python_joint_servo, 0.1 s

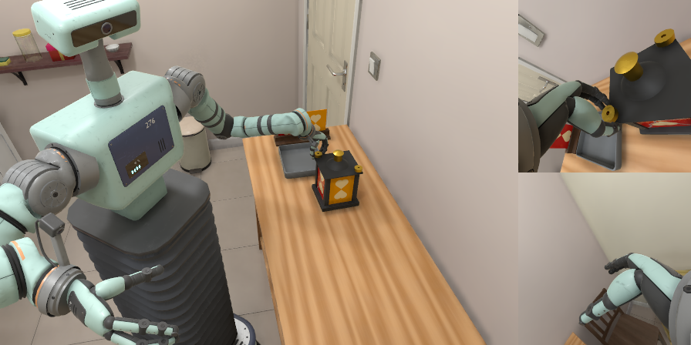R joints 3 77 25 127 -131 55 -86, 445 -340 582, 61 75 -27, 77 -63 1, 81, tips 13 -10 103, 18 89 104, 3 90 105. L joints -9 35 17 111 41 -113 98, 308 544 178, -1 1 -100, -32 -95 0, 34, tips 13 -16 105, 20 -63 105, 6 -62 105. Torso joints 427. Base. Camera 709 -501 1008, -41 65 -63, 87 49 -6
right.servo_j([0.048, 1.339, 0.432, 2.212, -2.294, 0.968, -1.503])
right.gripper.move(0.081)
right.move_thumb(0.013, -0.010, 0.103)
right.move_index(0.018, 0.089, 0.104)
right.move_middle(0.003, 0.090, 0.105)
left.servo_j([-0.159, 0.611, 0.298, 1.943, 0.715, -1.967, 1.718])
left.gripper.move(0.034)
left.move_thumb(0.013, -0.016, 0.105)
left.move_index(0.020, -0.063, 0.105)
left.move_middle(0.006, -0.062, 0.105)
torso.move(0.427)
base.move(0.000, 0.000, 0.000)

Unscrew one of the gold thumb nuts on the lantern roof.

right.servo_j([0.049, 1.339, 0.431, 2.211, -2.295, 0.968, -1.502])
left.servo_j([-0.332, 0.799, 0.292, 1.955, 0.849, -1.496, 1.239])
